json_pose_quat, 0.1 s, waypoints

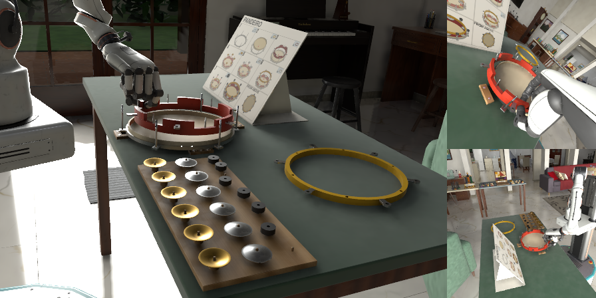R 476 118 36, 1 -19 -98, 28 -94 18, 0, tips 24 52 154, 26 79 157, 9 62 90, -14 59 81, -31 59 73. Base. Camera -146 -936 426, 61 69 -38, 76 -64 6
{"arm": {"position": [0.476, 0.118, 0.036], "rotation": [0.094, 0.985, 0.143, -0.006], "gripper": 0.000, "thumb": [0.024, 0.052, 0.154], "index": [0.026, 0.079, 0.157], "middle": [0.009, 0.062, 0.090], "ring": [-0.014, 0.059, 0.081], "little": [-0.031, 0.059, 0.073]}, "base": [0.000, 0.000, 0.000]}

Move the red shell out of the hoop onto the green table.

{"arm": {"position": [0.477, 0.118, 0.048], "rotation": [0.112, 0.983, 0.142, -0.002], "thumb": [0.026, 0.069, 0.146], "index": [0.029, 0.063, 0.148], "middle": [0.009, 0.064, 0.089], "ring": [-0.014, 0.061, 0.079], "little": [-0.030, 0.058, 0.074]}, "base": [0.000, 0.000, -0.001]}
